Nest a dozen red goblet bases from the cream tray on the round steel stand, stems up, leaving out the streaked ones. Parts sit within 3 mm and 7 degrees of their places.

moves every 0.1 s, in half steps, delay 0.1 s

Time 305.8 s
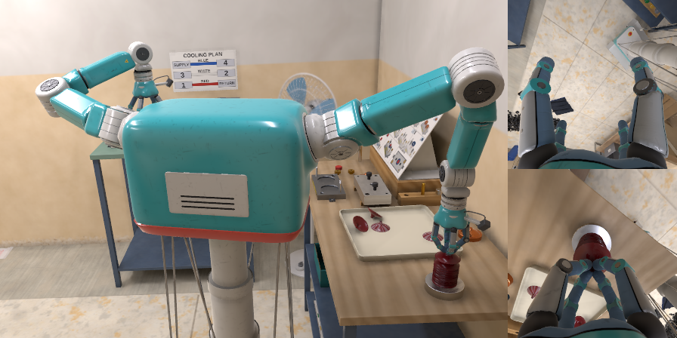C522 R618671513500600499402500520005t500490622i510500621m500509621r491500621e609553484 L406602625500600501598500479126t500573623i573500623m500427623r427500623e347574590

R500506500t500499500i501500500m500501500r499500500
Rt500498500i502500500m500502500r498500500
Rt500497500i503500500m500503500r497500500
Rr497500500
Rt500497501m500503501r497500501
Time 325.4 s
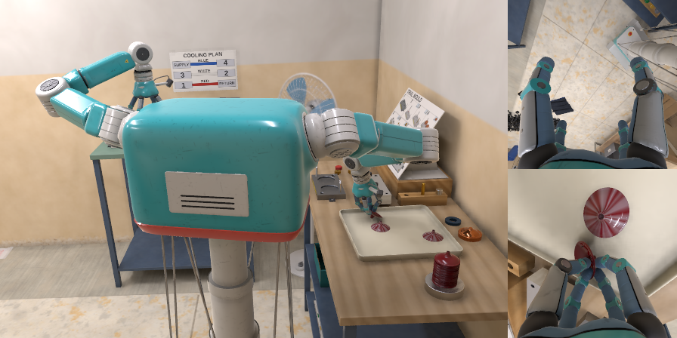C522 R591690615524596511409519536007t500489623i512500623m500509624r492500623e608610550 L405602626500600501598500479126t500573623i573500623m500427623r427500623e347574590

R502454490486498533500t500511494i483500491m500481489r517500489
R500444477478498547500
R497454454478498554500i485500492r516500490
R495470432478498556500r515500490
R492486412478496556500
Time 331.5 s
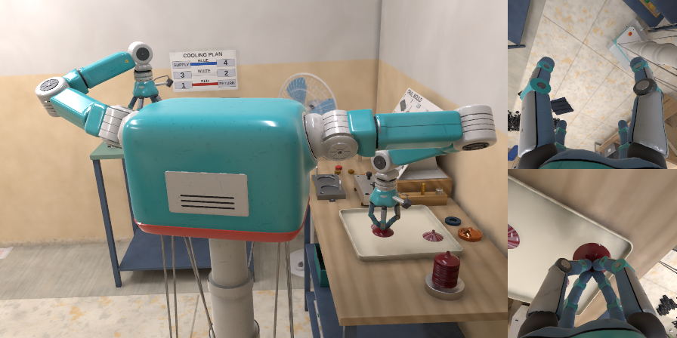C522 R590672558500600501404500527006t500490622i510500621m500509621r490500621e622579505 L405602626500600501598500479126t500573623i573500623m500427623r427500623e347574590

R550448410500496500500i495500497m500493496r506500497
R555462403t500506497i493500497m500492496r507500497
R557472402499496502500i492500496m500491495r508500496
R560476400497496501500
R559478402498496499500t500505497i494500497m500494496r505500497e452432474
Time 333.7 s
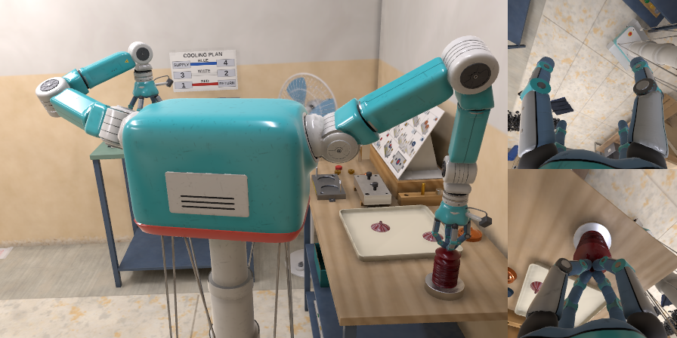C522 R618668513499600501402499520005t500490622i510500621m500508621r491500621e607547490 L406602625500600501598500479126t500573623i573500623m500427623r427500623e347574590

R500506500t500499500i501500500m500501500r499500500
Rt500498500i502500500m500502500r498500500
Rt500497500i503500500m500503500r497500500
hold
Rt500498500m500503500r497500500
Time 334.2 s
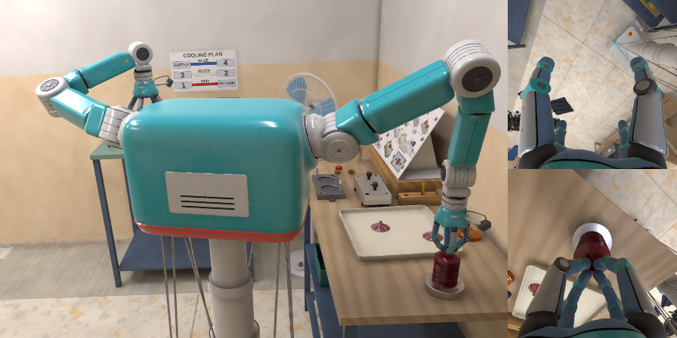C522 R618669513499600501402499520011t500487622i513500621m500511621r488500621e608548490 L405602625500600501598500479126t500573623i573500623m500427623r427500623e347574590

R501494498t500496500i504500501m500505501r495500501
R501482498t500496501i504500502m500506502
R499464504t500494501i507500502m500507502r493500502
R491440524t500492501i509500501m500509501r491500501
R484424550t500496500i505500500m500505501r495500501
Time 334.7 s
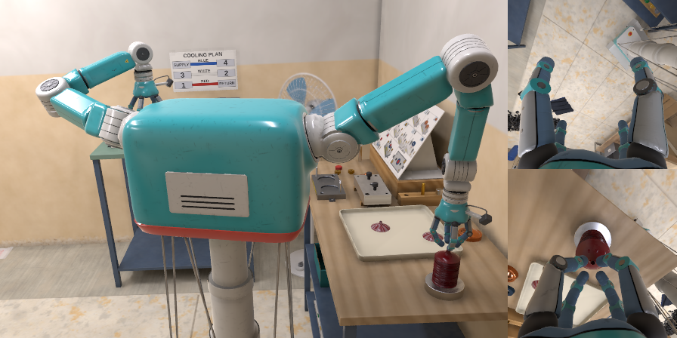C522 R617662515499600501402499520026t500480623i519500623m500519623r481500623e604542488 L406602625500600501598500479126t500573623i573500623m500427623r427500623e347574590

R478432579t500490500i511500500m500511500r489500500
R474450601500502500500t500497500i504500500m500504500r496500500
R473464609t500490500i511500500m500511500r489500500
R476470600t500497500i504500500m500504500r496500500
R482476574t500491500i510500500m500510500r490500500
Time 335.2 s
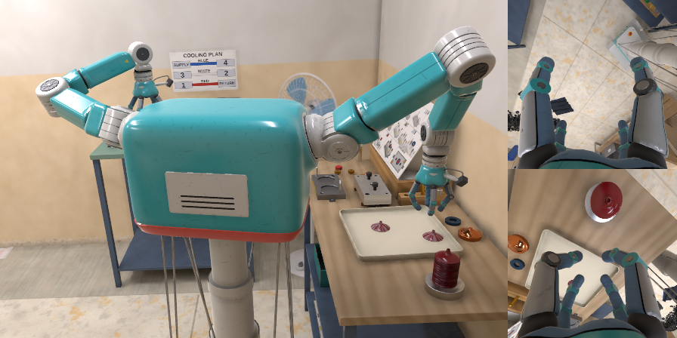C522 R611649538500600500402500520045t500471623i529500623m500529623r471500623e603542489 L406602626500600501598500479126t500573623i573500623m500427623r427500623e347574590

R488484545
R493492519
hold
R500498500i501500500
hold
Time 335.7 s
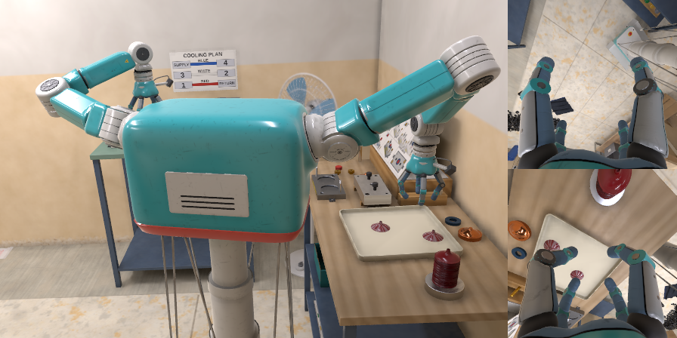C522 R608647547500600501402500520060t500463623i537500623m500537623r463500623e608546491 L405602625500600501598500479126t500573623i573500623m500427623r427500623e347574590

hold
hold
hold
hold
hold
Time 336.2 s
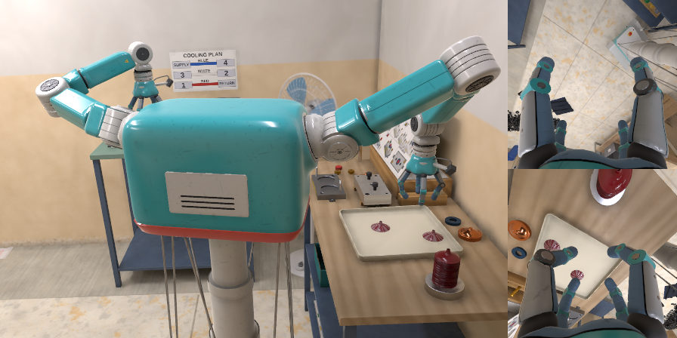C522 R608647547500600501402499520060t500463623i537500623m500537623r463500623e608547491 L405602625500600501598500479126t500573623i573500623m500427623r427500623e347574590

done
